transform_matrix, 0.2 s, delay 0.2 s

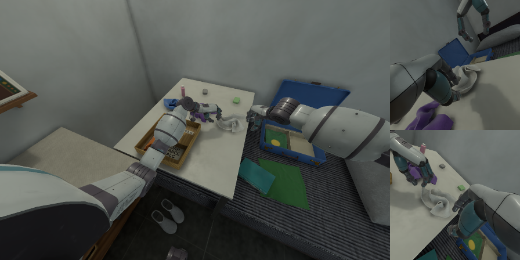R 785 -79 143, 9 4 -100, 91 40 9, 44, tips 21 26 153, 30 90 155, 6 91 154. L 823 144 68, 26 -32 -91, -59 69 -42, 19, tips 22 -39 152, 30 -78 154, 6 -80 154. Base. Head 22 49. Camera 173 29 689, 61 25 -75, 37 -93 0
right matrix: -0.403 0.911 0.088 0.785 0.915 0.401 0.035 -0.079 -0.003 0.094 -0.996 0.143; gripper: 0.044; thumb: 0.021 0.026 0.153; index: 0.030 0.090 0.155; middle: 0.006 0.091 0.154
left matrix: -0.762 -0.591 0.265 0.823 -0.647 0.692 -0.321 0.144 0.006 -0.416 -0.909 0.068; gripper: 0.019; thumb: 0.022 -0.039 0.152; index: 0.030 -0.078 0.154; middle: 0.006 -0.080 0.154
base: 0.000 0.000 0.000
head: 0.383 0.849

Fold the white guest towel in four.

right matrix: -0.403 0.911 0.087 0.785 0.915 0.402 0.036 -0.079 -0.003 0.094 -0.996 0.143; gripper: 0.045; thumb: 0.021 0.025 0.153
left matrix: -0.765 -0.585 0.271 0.829 -0.645 0.693 -0.323 0.135 0.001 -0.422 -0.907 0.047; gripper: 0.025; thumb: 0.021 -0.035 0.154; index: 0.030 -0.080 0.154; middle: 0.006 -0.081 0.155
